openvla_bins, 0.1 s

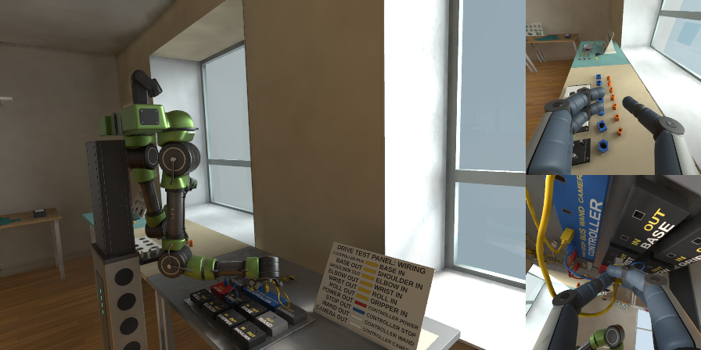R -35 457 1318, -41 69 60, -50 38 -78, 0, tips 0 -7 142, 12 0 141, -12 17 148. L -500 89 2051, -43 28 86, 89 -2 45, 24, tips 0 21 145, 12 -19 146, -12 -20 147. Base. Camera 719, -5 -99 -11

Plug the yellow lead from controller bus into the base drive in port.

128 133 129 128 128 128 0 128 128 128 128 128 128 128 128 128 128 128 128 128 128 128 49 128 128 128 128 128 128 128 128 128 128 128 128
